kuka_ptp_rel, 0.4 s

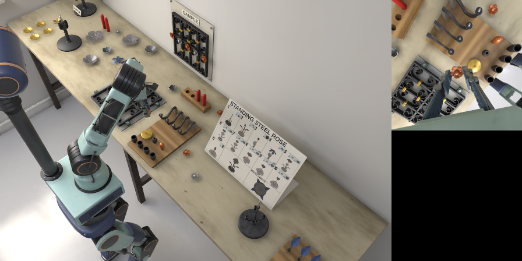R joints 20 36 59 117 -50 53 107, 430 170 125, 10 -10 -99, -62 -79 2, 34. Torso joints 399. Base. Camera -169 -832 1468, 41 45 -80, 73 -68 0

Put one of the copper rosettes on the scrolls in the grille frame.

PTP_REL {A1 -15.24, A2 10.76, A3 -6.21, A4 -10.54, A5 -5.95, A6 2.55, A7 7.36}
GRIP(24.8)
